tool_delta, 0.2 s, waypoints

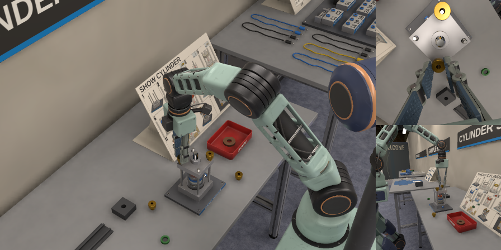R -29 1105 1077, 1 100 0, 48 0 -88, 23. Camera 1289, -1 67 74, 100 1 0

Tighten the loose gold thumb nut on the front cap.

R499500500500500579490
